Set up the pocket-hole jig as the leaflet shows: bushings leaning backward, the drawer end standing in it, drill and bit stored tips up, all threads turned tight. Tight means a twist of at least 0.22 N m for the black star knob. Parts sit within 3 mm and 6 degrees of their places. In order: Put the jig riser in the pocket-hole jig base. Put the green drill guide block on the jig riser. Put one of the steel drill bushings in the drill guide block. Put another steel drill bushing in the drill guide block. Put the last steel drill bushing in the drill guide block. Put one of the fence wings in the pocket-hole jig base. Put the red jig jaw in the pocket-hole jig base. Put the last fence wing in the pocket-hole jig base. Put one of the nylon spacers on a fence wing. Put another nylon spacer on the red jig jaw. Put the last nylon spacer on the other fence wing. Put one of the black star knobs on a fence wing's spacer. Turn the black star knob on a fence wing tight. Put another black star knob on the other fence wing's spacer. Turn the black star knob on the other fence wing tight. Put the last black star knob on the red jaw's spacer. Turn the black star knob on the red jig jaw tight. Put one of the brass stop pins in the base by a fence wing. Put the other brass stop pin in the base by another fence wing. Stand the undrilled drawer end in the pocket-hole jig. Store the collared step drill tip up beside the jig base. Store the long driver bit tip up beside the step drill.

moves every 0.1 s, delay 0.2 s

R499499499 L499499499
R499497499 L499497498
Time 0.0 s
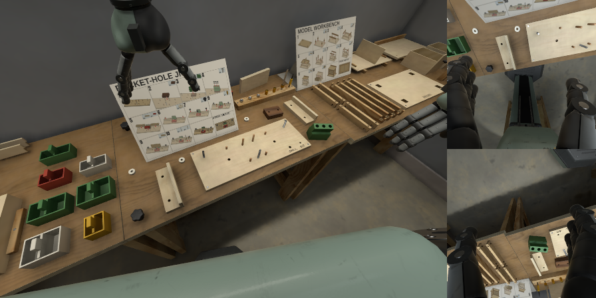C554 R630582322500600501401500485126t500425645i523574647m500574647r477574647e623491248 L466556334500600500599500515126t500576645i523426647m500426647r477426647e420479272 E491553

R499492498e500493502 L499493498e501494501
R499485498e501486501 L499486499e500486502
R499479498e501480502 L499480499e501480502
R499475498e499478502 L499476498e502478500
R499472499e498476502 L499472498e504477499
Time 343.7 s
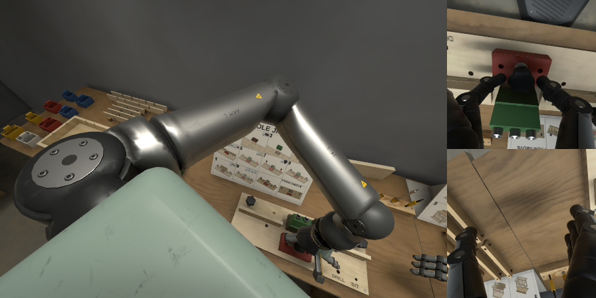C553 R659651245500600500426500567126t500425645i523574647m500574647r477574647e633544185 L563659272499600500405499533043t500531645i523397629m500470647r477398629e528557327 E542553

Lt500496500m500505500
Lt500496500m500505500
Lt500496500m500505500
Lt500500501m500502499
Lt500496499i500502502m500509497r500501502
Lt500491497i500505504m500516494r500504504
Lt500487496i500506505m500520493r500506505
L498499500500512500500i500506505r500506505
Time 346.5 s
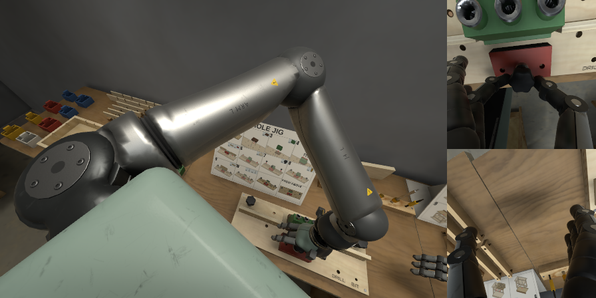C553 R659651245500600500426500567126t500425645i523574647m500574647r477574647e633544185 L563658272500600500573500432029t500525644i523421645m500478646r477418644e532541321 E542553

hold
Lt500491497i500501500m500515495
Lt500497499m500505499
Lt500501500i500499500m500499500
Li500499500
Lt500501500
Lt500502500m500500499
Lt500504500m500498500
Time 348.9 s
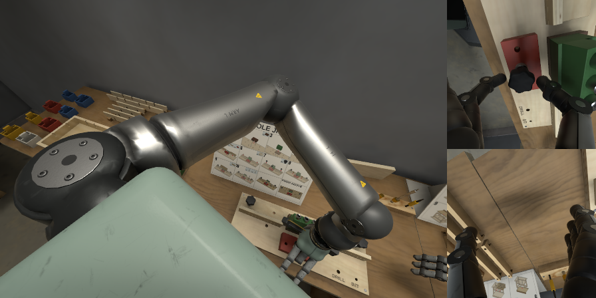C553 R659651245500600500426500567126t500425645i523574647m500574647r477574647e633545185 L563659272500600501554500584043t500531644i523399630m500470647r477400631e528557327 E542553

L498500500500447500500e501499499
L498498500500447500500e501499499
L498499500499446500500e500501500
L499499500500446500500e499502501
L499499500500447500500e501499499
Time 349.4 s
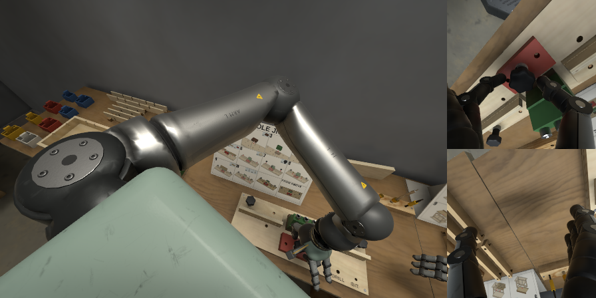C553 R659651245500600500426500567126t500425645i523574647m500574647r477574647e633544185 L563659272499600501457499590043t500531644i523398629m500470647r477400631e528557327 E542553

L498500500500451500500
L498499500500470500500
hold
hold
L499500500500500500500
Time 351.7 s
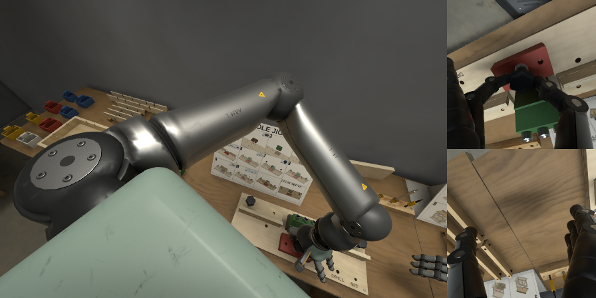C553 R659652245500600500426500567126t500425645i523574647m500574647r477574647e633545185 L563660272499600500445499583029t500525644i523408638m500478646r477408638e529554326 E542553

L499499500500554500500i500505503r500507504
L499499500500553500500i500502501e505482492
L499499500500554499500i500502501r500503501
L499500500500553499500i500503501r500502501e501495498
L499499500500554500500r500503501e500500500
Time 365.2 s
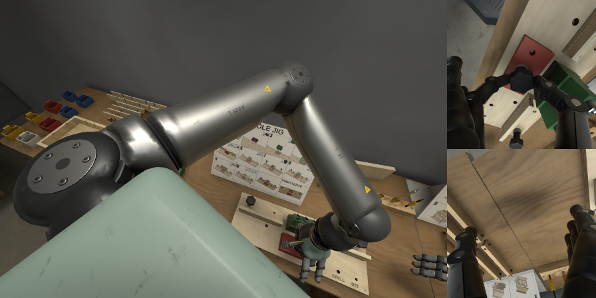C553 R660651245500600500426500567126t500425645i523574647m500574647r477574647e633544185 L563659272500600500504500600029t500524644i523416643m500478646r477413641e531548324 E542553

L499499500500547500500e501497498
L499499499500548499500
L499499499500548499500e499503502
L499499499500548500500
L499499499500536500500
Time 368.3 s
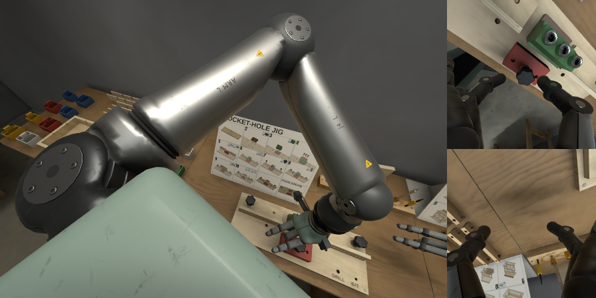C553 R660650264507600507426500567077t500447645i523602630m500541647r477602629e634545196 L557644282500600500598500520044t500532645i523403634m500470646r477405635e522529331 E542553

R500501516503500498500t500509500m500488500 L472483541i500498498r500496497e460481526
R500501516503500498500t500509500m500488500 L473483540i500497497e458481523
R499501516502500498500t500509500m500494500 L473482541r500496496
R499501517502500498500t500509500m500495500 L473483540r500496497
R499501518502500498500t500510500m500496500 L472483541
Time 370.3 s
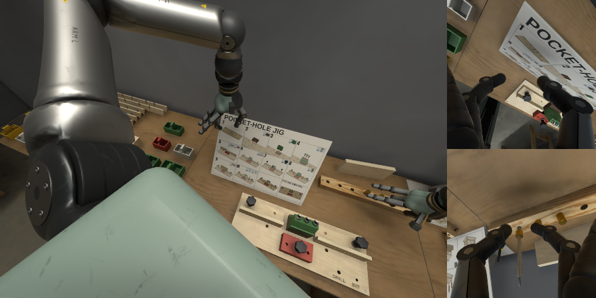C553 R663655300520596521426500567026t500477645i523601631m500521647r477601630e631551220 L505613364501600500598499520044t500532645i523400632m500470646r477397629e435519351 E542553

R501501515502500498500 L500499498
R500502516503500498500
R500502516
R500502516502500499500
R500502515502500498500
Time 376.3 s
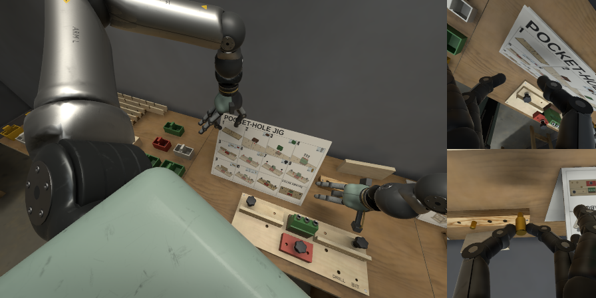C553 R605644307514591540405501531012t500484644i523578645m500513646r477582644e630545222 L505613364501600500598499520044t500532645i523400632m500470646r477397629e436519351 E542553

R447496490500498500500r500497501e485498534
R449500488r500497501e482499535
R449503485e479504537
R450507481e476509538
R453512477e473512539
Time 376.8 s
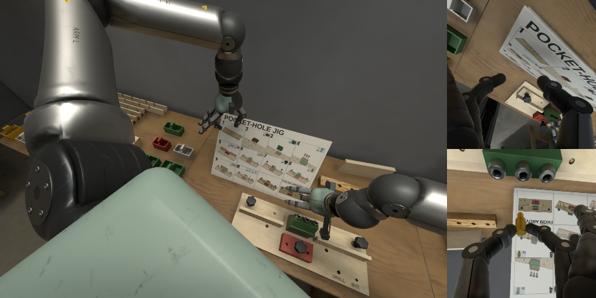C553 R576642303511590542402501522012t500484644i523578645m500513646r477580644e624544236 L505614364501600500598499520044t500532645i523400632m500470646r477397629e436519351 E542553

R455516474e468515538
R460520476e467521534
R463528478e466528531
R474533484e473532519
R489534493e490530504
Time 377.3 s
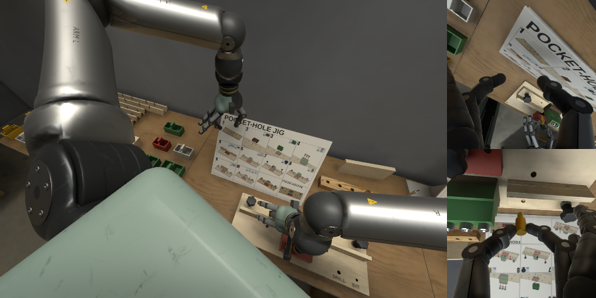C553 R551650292511590542402501522012t500484644i523578645m500513646r477578645e608551257 L505614364501600500598499520044t500532645i523400632m500470646r477397629e436519351 E542553

R498527498e501521497
R501512499
hold
hold
hold
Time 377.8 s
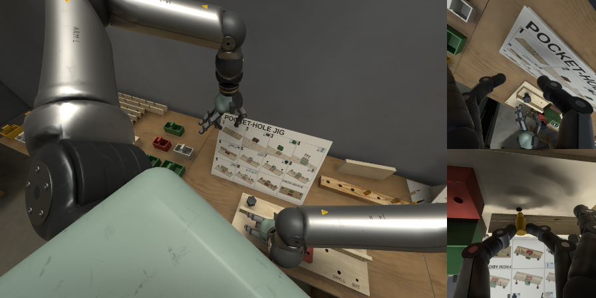C553 R544664289511590542402502522012t500484644i523578645m500513646r477578645e601564262 L505613364501600500598499520044t500532645i523400632m500470646r477397629e436519351 E542553

hold
hold
R501501499
R501502499501500501500
R501503500
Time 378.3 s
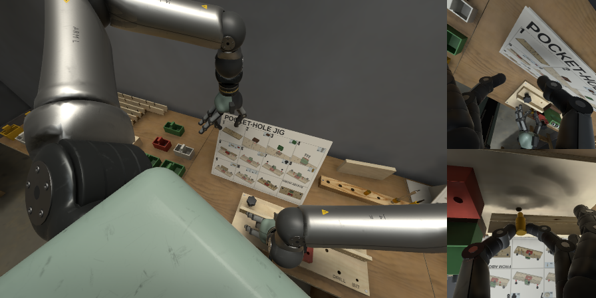C553 R544664289511590542402502522012t500484644i523578645m500513646r477578645e601564262 L505613364501600500598499520044t500532645i523400632m500470646r477397629e436519351 E542553

R501503500
R500503500501500500500
R501503500
R501503499
R500503499
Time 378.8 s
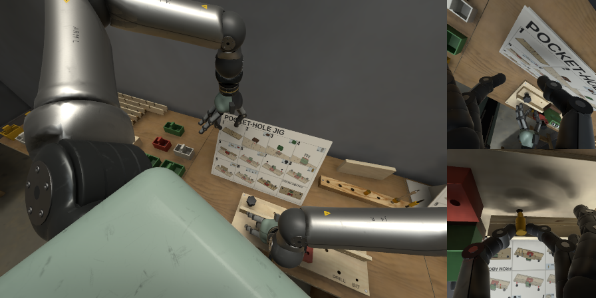C553 R544666290510590543402501522012t500484644i523578645m500513646r477578645e602565261 L505613364501600500598499520044t500532645i523400632m500470646r477397629e436519351 E542553

R500504499
R500504499
R500503499
R500503499
R500504498
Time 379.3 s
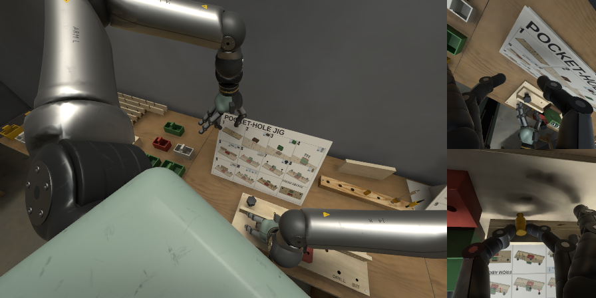C553 R544669290510589543402501522012t500484644i523578645m500513646r477578645e603567260 L505613364501600500598499520044t500532645i523400632m500470646r477397629e436519351 E542553

R500504498
R500504499
R500503499
hold
R500499498
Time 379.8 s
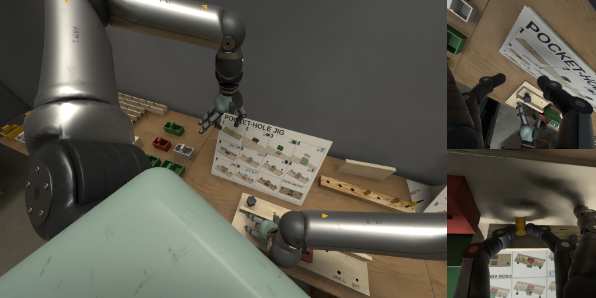C553 R545671290510589544402501522012t500484644i523578645m500513646r477578645e603569259 L505613364501600500598499520044t500532645i523400632m500470646r477397629e436519351 E542553

hold
hold
hold
hold
hold
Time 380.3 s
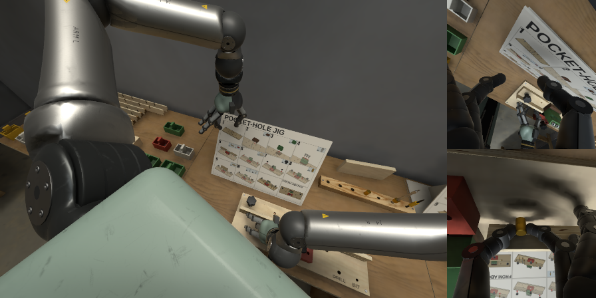C553 R545671290510589544402501521011t500484644i523578645m500513646r477579645e603569259 L505613364501600500598499520044t500532645i523400632m500470646r477397629e436519351 E542553

Rt500504499m500494498
Rt500501500m500499500
Rt500499500m500501500
hold
Rt500499500m500501500
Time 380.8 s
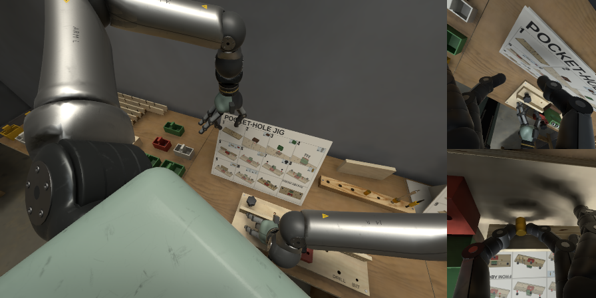C553 R545671290510589544402501521012t500484645i523578645m500513646r477579645e603569259 L505613364501600500598499520044t500532645i523400632m500470646r477397629e436519351 E542553

Rt500499500
Rt500495500m500504500
Rt500494500i500511494m500506500r500511494
Rt500495500i500517491r500514492
Rt500498500i500515492r500514492
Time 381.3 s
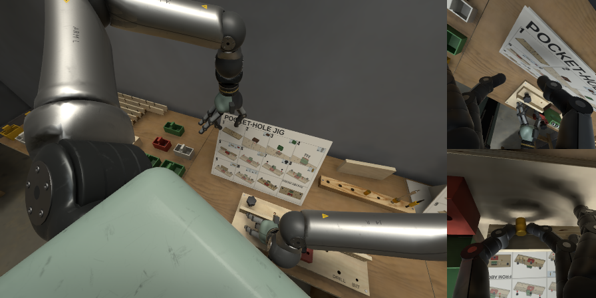C553 R545671290510589543402501521016t500482645i523578645m500516647r477579645e603569259 L505613364501600500598499520044t500532645i523400632m500470646r477397629e436519351 E542553

Ri500512492r500512492
Ri500510492r500510493
Rr500508494
Ri500506495r500506495
hold
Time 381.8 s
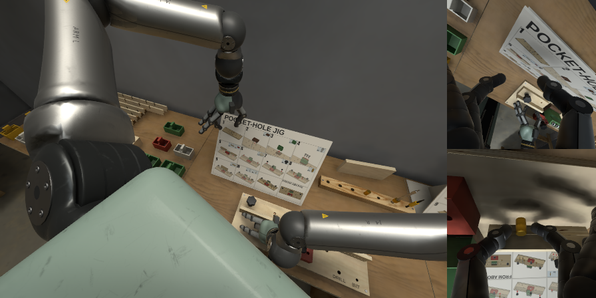C553 R545671290510589543402501522026t500477645i523596634m500521647r477596634e603569259 L505613364501600500598499520044t500532645i523400632m500470646r477397629e436519351 E542553

hold
R499493499i500501499
R499478498
R501466497500497499500
R505461498497492495500
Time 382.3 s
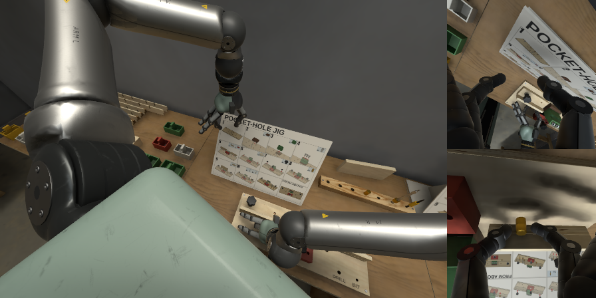C553 R544670290510589543402501522026t500477645i523602630m500521647r477602629e603568259 L505613364501600500598499520044t500532645i523400632m500470646r477397629e436519351 E542553

R511461502494488491500e499459507
R519465507494486490500e506459498
R527470511494485490500
R533476513493486491500
R536479515493485491500
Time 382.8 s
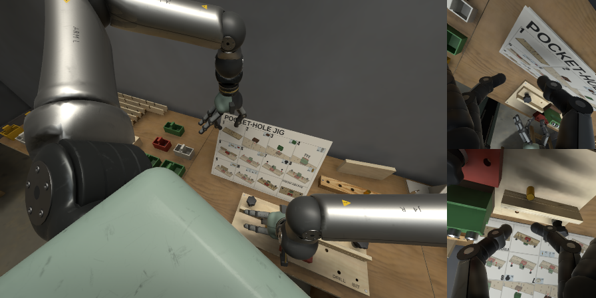C553 R549651291513591539401512505026t500477645i523602629m500521647r477602629e605550261 L505613364501600500598499520044t500532645i523400632m500470646r477397629e436519351 E542553

R536483514493485492500
R537485515493485492500
R538488514493485492500e509482485
R539492513492485492500e508486487
R539495511492485492500e508492488
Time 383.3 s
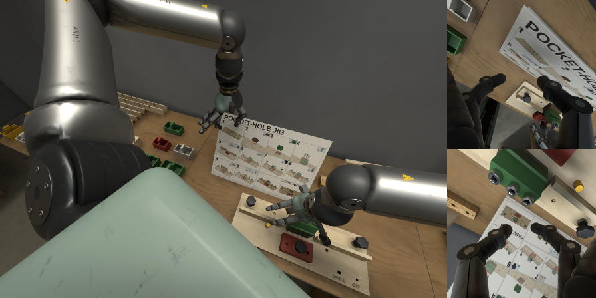C553 R568640299517593531407526474026t500477645i523602629m500521647r477602629e614538250 L505613364501600500598499520044t500532645i523400632m500470646r477397629e436519351 E542553

R541498511492485493500e506494490
R542501510492485493500
R541504509493485493500
R541506508492485494500
R540507508491485494500
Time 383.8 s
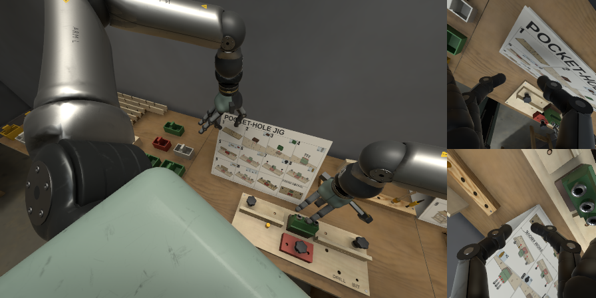C553 R591638306523595522423531445026t500477645i523602629m500521647r477602629e617532244 L505613364501600500598499520044t500532645i523400632m500470646r477397629e436519351 E542553

R540509508492485494500
R540510509492485494500
R540510510491484495500e497512508
R539510510491484495500e496515510
R539512509491485495500e496520510
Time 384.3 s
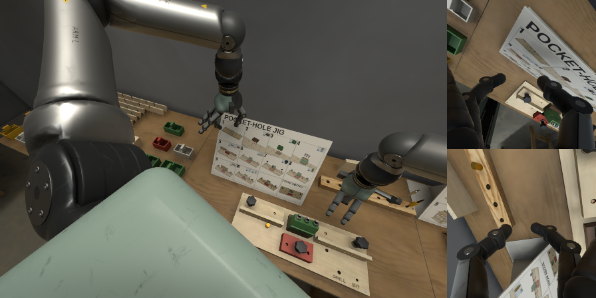C553 R613643311528595514445527421026t500477645i523602629m500521647r477602629e617534244 L505613364501600500598499520044t500532645i523400632m500470646r477397629e436519351 E542553

R539513510491485495500e495526511
R539514511491485496500e492526513
R538514511491485496500e489527516
R538515511490484496500e483531519 Le504498501
R534517509491486497500e478532523
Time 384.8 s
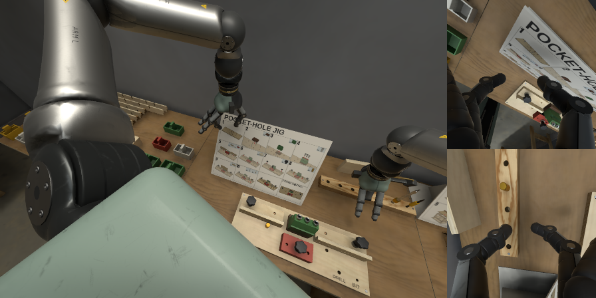C553 R635650317532594505472514405026t500477645i523602629m500521647r477602629e615544250 L505613364501600500598499520044t500532645i523400632m500470646r477397629e436519351 E542553

R527520507493489497500e475532522
R518517505496492498500
R508508501498496499500
R502500499
hold
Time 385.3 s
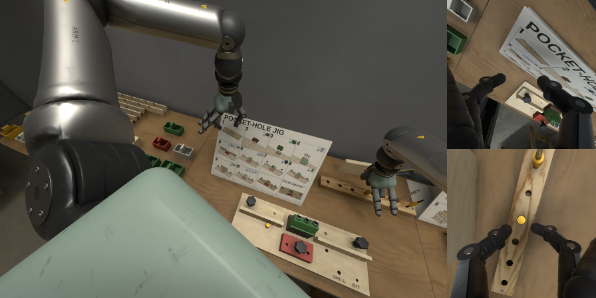C553 R652660322536593498495500400026t500477645i523602629m500521647r477602629e604560259 L505613364501600500598499520044t500532645i523400632m500470646r477397629e435519350 E542553

hold
R502506497501500499500
R503513496502500498500
R502516496
R501515496
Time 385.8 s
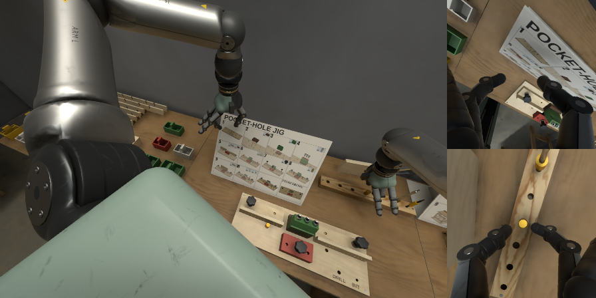C553 R653661322537593498496500400026t500477645i523602629m500521647r477602629e604561260 L505613364501600500598499520044t500532645i523400632m500470646r477397629e436519351 E542553

R499509497
R499502498
hold
hold
hold
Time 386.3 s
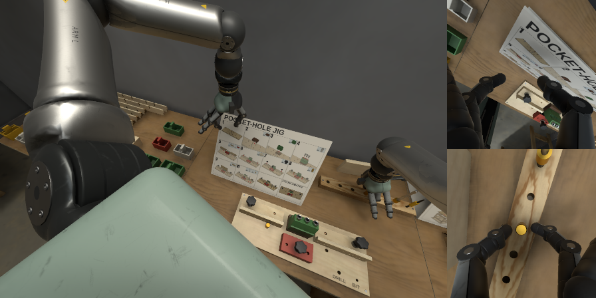C553 R654667321538592499496501400026t500477645i523602629m500521647r477602629e602566260 L505613364501600500598499520044t500532645i523400632m500470646r477397629e436519350 E542553

hold
R500498497
R500498496
hold
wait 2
Rt500504500m500496500
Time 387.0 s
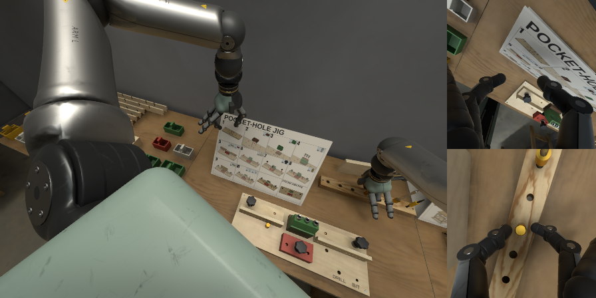C553 R654667321538592499496501400026t500477645i523602629m500521647r477602629e603565260 L505613364501600500598499520044t500532645i523400632m500470646r477397629e436519350 E542553

Rt500505500m500495500
Rt500505500m500495500
Rt500505500m500495500
Rt500505500m500495500
Rt500505500m500495500
Rt500501500m500498500
Rt500503498i500498502m500494497r500499501
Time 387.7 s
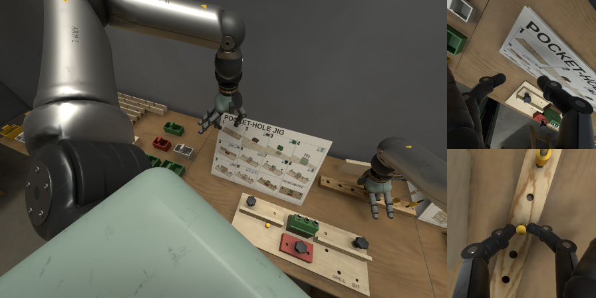C553 R654667321538592499496501400015t500483645i523602629m500515647r477602629e603565260 L505613364501600500598499520044t500532645i523400632m500470646r477397629e436519350 E542553

Rt500506497i500495504m500489495r500495504
Rt500507497i500494505m500489495r500494505
Rt500508497i500494505m500489496r500494505
Ri500494505r500494505
Ri500493505r500493505
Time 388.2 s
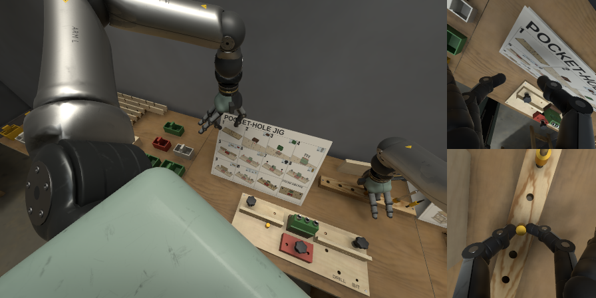C553 R654667321538592499496501400012t500484645i523599632m500513646r477599632e603565260 L505613364501600500598499520044t500532645i523400632m500470646r477397629e436519350 E542553

Rt500507498i500493505r500493505
Ri500493504r500493504
R499495498i500493504r500493504
R499489498i500493504r500493504
R496483494500498500500i500493504r500493504
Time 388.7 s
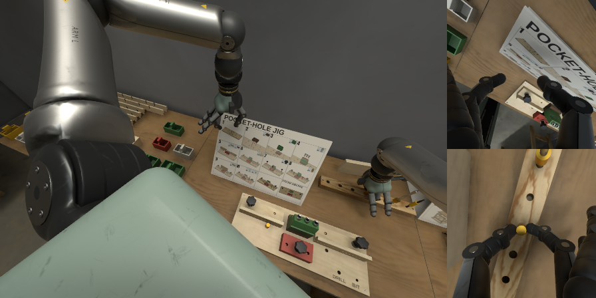C553 R654667321538592499496501400012t500484645i523590639m500513647r477590639e603565260 L505613364501600500598499520044t500532645i523400632m500470646r477397629e436519350 E542553

R490477487500495501500i500493504r500493504e525479480
R481478479500491502500e533480469
R473483472500488502500e534486462
R467488468500486501500
R463490465500484502500
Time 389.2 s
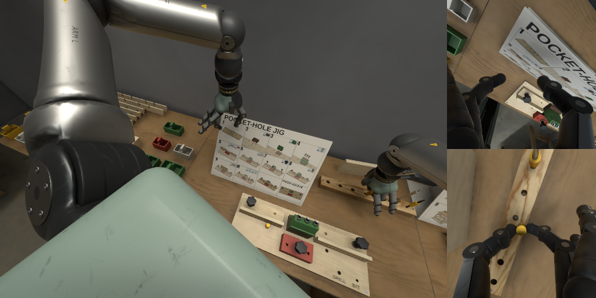C553 R649659316537593502504501400012t500484645i523580644m500513647r477580644e614556250 L505613364501600500598499520044t500532645i523400632m500470646r477397629e436519350 E542553

R460489464500483502500
R460490463500483501500
R459490462500483501500
R460490462501483501500
R460490461501483500500
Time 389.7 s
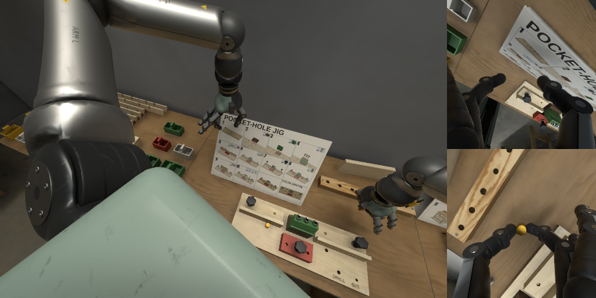C553 R629653299534593513533501406012t500485645i523579645m500513647r477579645e627549230 L505614364501600500598499520044t500532645i523400632m500470646r477397629e436519351 E542553

R461490462500483500500
R460491462500483499500e504493482
R459495463501483499500e503496487
R462503466502483499500
R470519472502484498500
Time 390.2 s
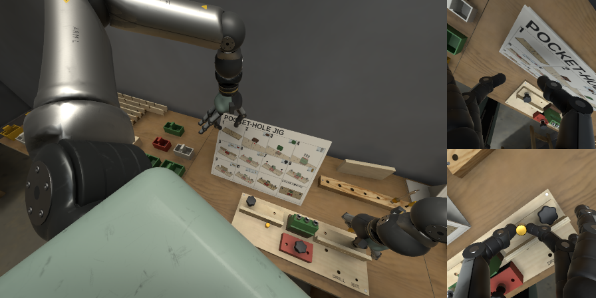C553 R607648280528593525562502421012t500485645i523579645m500513647r477579645e632545216 L505613364501600500598499520044t500532645i523400632m500470646r477397629e436519351 E542553

R480532482502485498500
R490538492501487498500
R498532499501490498500
R501518500e502517483
hold
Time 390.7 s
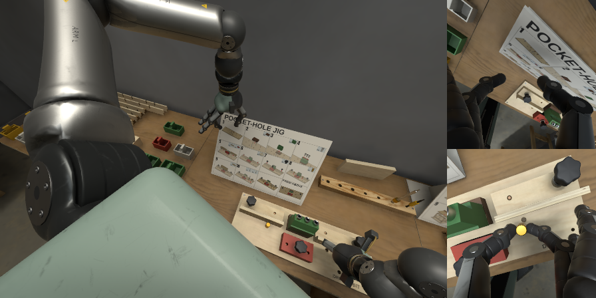C553 R593661268523591535583501444012t500485645i523579645m500513647r477579645e634559207 L505613364501600500598499520044t500532645i523400632m500470646r477397629e436519351 E542553

hold
R499499499501500500500
hold
hold
hold
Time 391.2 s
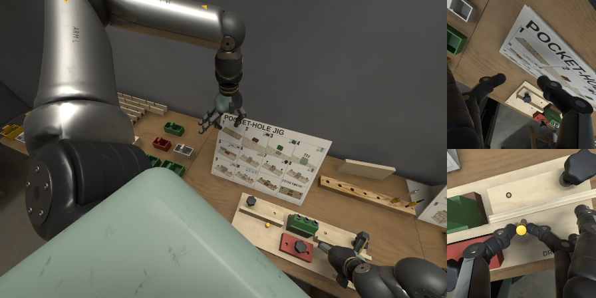C553 R593664268523590537585501447012t500485645i523579645m500513647r477579645e634561204 L505613364501600500598499520044t500532645i523400632m500470646r477397629e436519351 E542553

hold
R500499500
R499500501
hold
hold
R500499499
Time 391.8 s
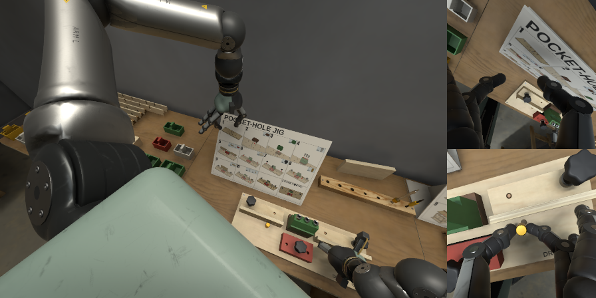C553 R593664269522590537585501447012t500485645i523579645m500513647r477579645e634561204 L505613364501600500598499520044t500532645i523400632m500470646r477397629e436519351 E542553

R501500499
R502502499
R502503499500500499500
R502503499
R502503500501500499500
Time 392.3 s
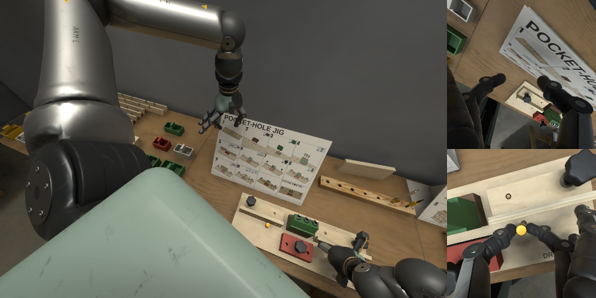C553 R594665269523590537585501447012t500485645i523579645m500513647r477579645e634561204 L505613364501600500598499520044t500532645i523400632m500470646r477397629e436519351 E542553

R502503500
R501503499
R500503499
R499503499
R499504500e498507498
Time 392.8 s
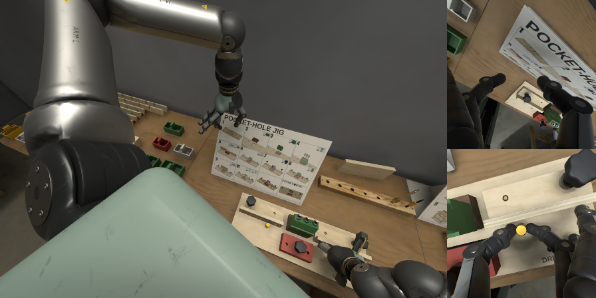C553 R595667269524590538585500447012t500485645i523579645m500513647r477579645e634563203 L505613364501600500598499520044t500532645i523400632m500470646r477397629e436519351 E542553

R500504500e499508495
R500504499e498508495
R500503499e498506496
R500503500e498505497
R500504500e498504499
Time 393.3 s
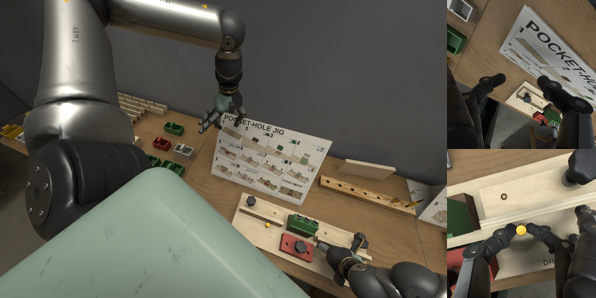C553 R595670269524590537585500447012t500485645i523579645m500513647r477579645e633566202 L505613364501600500598499520044t500532645i523400632m500470646r477397629e436519351 E542553

R500504500e498503501
Re499501501
R500499499
hold
hold
